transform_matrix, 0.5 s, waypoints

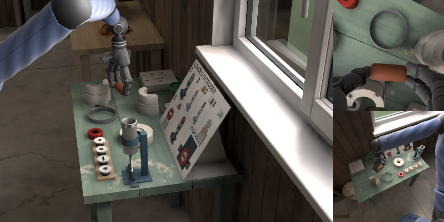R 655 -465 116, 0 1 -100, 36 93 1, 67, tips 0 -46 177, 15 44 178, -15 44 178. Base. Camera -726 -1751 990, 70 53 -47, 60 -80 0
matrix: -0.934 0.358 0.004 0.655 0.358 0.934 0.007 -0.465 -0.001 0.008 -1.000 0.116; gripper: 0.067; thumb: 0.000 -0.046 0.177; index: 0.015 0.044 0.178; middle: -0.015 0.044 0.178
base: 0.000 0.000 0.000

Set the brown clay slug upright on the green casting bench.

matrix: -0.985 -0.170 0.005 0.768 -0.170 0.985 0.005 -0.390 -0.006 0.004 -1.000 0.127; gripper: 0.052; thumb: 0.000 -0.035 0.175; index: 0.015 0.036 0.177; middle: -0.015 0.035 0.177
